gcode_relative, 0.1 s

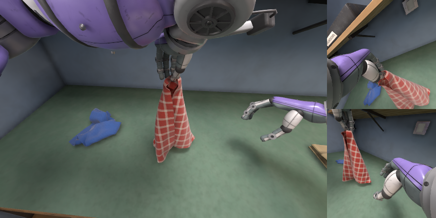R 463 -222 202, -10 52 -85, 87 46 18, 59, tips 15 10 125, 22 84 125, 4 84 125, -13 84 122. L 483 30 332, 19 9 -98, -91 -37 -21, 0, tips 16 -45 122, 20 -59 125, 4 -59 125, -13 -54 121. Base. Head 8 42. Camera 177 12 495, 74 10 -67, 14 -99 0

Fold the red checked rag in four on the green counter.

T1 G91 G1 X0.0 Y0.0 Z0.0 A0.0 B0.0 C0.0 S59.5
